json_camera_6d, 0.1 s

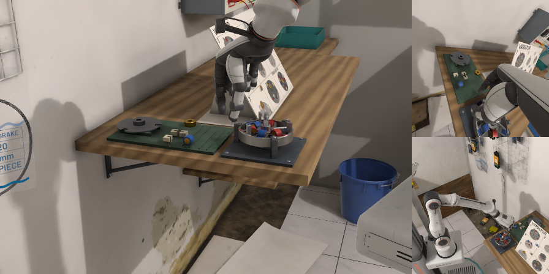R 51 -65 1149, -9 94 32, -35 -33 87, 24, tips 22 34 177, 22 98 178, 9 61 105, -14 57 94, -30 56 84. Base. Camera 473, -1 -93 -37
{"arm": {"position": [0.051, -0.065, 1.149], "rotation": [-0.931, 0.032, -0.363, -0.353, -0.332, 0.875], "gripper": 0.024, "thumb": [0.022, 0.034, 0.177], "index": [0.022, 0.098, 0.178], "middle": [0.009, 0.061, 0.105], "ring": [-0.014, 0.057, 0.094], "little": [-0.030, 0.056, 0.084]}, "base": [0.000, 0.000, 0.000]}

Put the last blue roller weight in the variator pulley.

{"arm": {"position": [0.032, -0.062, 1.157], "rotation": [-0.976, -0.064, -0.208, -0.171, -0.365, 0.915], "gripper": 0.024, "thumb": [0.022, 0.035, 0.177], "index": [0.022, 0.098, 0.178], "middle": [0.009, 0.061, 0.105], "ring": [-0.014, 0.057, 0.093], "little": [-0.030, 0.055, 0.084]}, "base": [0.000, 0.000, 0.000]}
